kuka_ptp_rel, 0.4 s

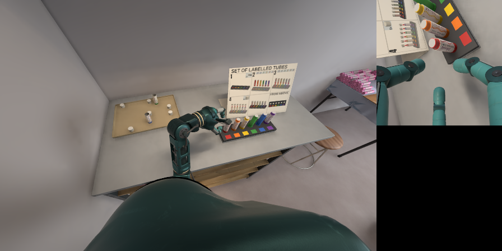R joints 15 15 137 -59 -80 -156, 410 -275 170, 21 -68 -70, -21 67 -71, 46, tips 0 -31 152, 27 16 152, -27 16 152. Torso joints 605. Base. Head -18 53. Camera 100 -23 641, 56 -19 -80, -32 -95 0

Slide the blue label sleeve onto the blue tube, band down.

PTP_REL {A1 -17.02, A2 -1.03, A3 -0.14, A4 -9.81, A5 -4.25, A6 3.48}
GRIP(46.4)
